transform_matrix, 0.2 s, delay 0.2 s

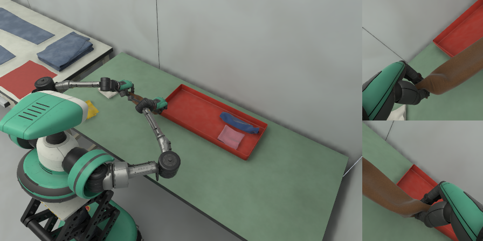R 606 -99 146, 21 0 -98, 98 7 21, 0, tips 16 35 125, 25 51 126, 6 50 126, -10 43 56, -22 42 51. L 601 113 142, 20 -1 -98, -98 7 -20, 0, tips 16 -39 125, 25 -53 126, 6 -49 125, -10 -43 56, -22 -42 51. Base. Camera -190 -790 1274, 54 37 -76, 59 -81 3
right matrix: -0.064 0.976 0.209 0.606 0.998 0.066 -0.002 -0.099 -0.016 0.208 -0.978 0.146; gripper: 0.000; thumb: 0.016 0.035 0.125; index: 0.025 0.051 0.126; middle: 0.006 0.050 0.126; ring: -0.010 0.043 0.056; little: -0.022 0.042 0.051
left matrix: -0.072 -0.978 0.196 0.601 -0.997 0.071 -0.009 0.113 -0.005 -0.197 -0.980 0.142; gripper: 0.000; thumb: 0.016 -0.039 0.125; index: 0.025 -0.053 0.126; middle: 0.006 -0.049 0.125; ring: -0.010 -0.043 0.056; little: -0.022 -0.042 0.051
base: 0.000 0.000 0.000

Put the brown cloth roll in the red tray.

right matrix: -0.065 0.975 0.211 0.605 0.998 0.066 -0.001 -0.100 -0.015 0.210 -0.978 0.148; thumb: 0.021 0.078 0.102; index: 0.017 0.030 0.116; middle: 0.004 0.029 0.113; ring: -0.011 0.043 0.056; little: -0.022 0.041 0.051
left matrix: -0.072 -0.978 0.197 0.600 -0.997 0.071 -0.010 0.113 -0.004 -0.197 -0.980 0.145; thumb: 0.021 -0.081 0.102; index: 0.017 -0.030 0.115; middle: 0.004 -0.032 0.114; ring: -0.010 -0.044 0.056
base: 0.005 -0.007 0.001
